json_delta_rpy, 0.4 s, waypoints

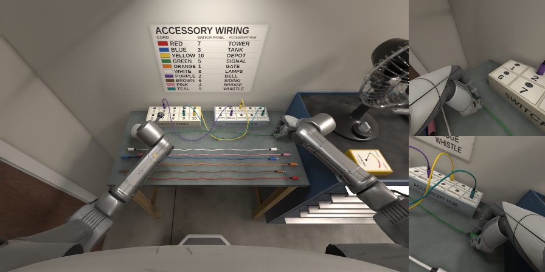R 633 -349 16, 0 25 -97, 100 1 0, 2, tips 16 36 134, 18 62 136, 7 48 68, -11 47 60. L 631 271 15, 39 -13 -91, -32 -95 0, 0, tips 17 -41 133, 17 -64 135, 7 -47 80, -11 -44 71. Base. Head 0 54. Camera 127 -1 703, 58 0 -81, 0 -100 0

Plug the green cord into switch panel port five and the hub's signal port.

{"right": {"position": {"x": 0.0, "y": -0.2, "z": -1.4}, "rotation": {"roll": 0.0, "pitch": 0.1, "yaw": 0.0}, "grip": 0.07, "thumb": {"thumb_x": 0.0, "thumb_y": -2.8, "thumb_z": 0.0}, "index": {"index_x": 0.0, "index_y": 4.0, "index_z": 0.0}, "middle": {"middle_x": 0.0, "middle_y": 0.0, "middle_z": -0.1}, "ring": {"ring_x": 0.0, "ring_y": 0.1, "ring_z": 0.0}}, "left": {"position": {"x": -0.2, "y": -0.1, "z": -1.7}, "rotation": {"roll": 0.0, "pitch": 0.1, "yaw": 0.0}, "grip": 0.12, "thumb": {"thumb_x": -2.3, "thumb_y": 11.7, "thumb_z": 2.5}, "index": {"index_x": -1.2, "index_y": -4.8, "index_z": 1.4}, "middle": {"middle_x": 0.0, "middle_y": 0.1, "middle_z": 0.0}, "ring": {"ring_x": 0.0, "ring_y": 0.0, "ring_z": -0.6}}, "base": {"forward": 0.1, "left": -0.1, "turn_left": 0.0}, "head": {"pan": 0.2, "tilt": 0.0}}
